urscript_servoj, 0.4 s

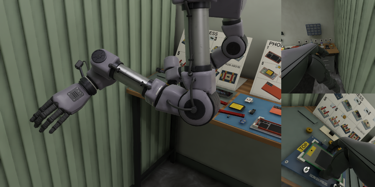R joints -22 0 82 -36 -76 120, 195 -379 888, -1 0 -100, -28 -96 0, 67, tips 15 6 124, 24 88 126, 5 88 125, -12 43 56, -28 40 51. L joints -17 15 126 140 76 -78, 413 365 1132, 59 17 -78, -6 -96 -26, 96, tips 15 12 123, 26 -105 124, 5 -106 125, -16 -106 122, -40 -102 103. Torso joints 740. Base. Camera -144 999 1630, 33 -82 -47, -93 -37 -1
servoj([-0.3796, 0.0056, 1.4289, -0.6278, -1.3239, 2.0938]) # right
rq_move(77) # right
set_thumb([0.015, 0.006, 0.124]) # right
set_index([0.024, 0.088, 0.126]) # right
set_middle([0.005, 0.088, 0.125]) # right
set_ring([-0.012, 0.043, 0.056]) # right
set_little([-0.028, 0.040, 0.051]) # right
servoj([-0.3039, 0.2565, 2.1911, 2.4484, 1.3325, -1.3687]) # left
rq_move(0) # left
set_thumb([0.015, 0.012, 0.123]) # left
set_index([0.026, -0.105, 0.124]) # left
set_middle([0.005, -0.106, 0.125]) # left
set_ring([-0.016, -0.106, 0.122]) # left
set_little([-0.040, -0.102, 0.103]) # left
set_torso([0.740])
set_base([0.000, 0.000, 0.0000])

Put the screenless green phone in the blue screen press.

servoj([-0.4126, 0.0026, 1.4945, -0.6402, -1.3445, 2.0865]) # right
rq_move(60) # right
set_thumb([0.015, 0.002, 0.124]) # right
set_index([0.024, 0.093, 0.126]) # right
set_middle([0.005, 0.094, 0.125]) # right
set_little([-0.027, 0.040, 0.051]) # right
servoj([-0.3048, 0.2564, 2.1917, 2.4483, 1.3326, -1.3686]) # left
set_base([0.000, 0.000, -0.0001])
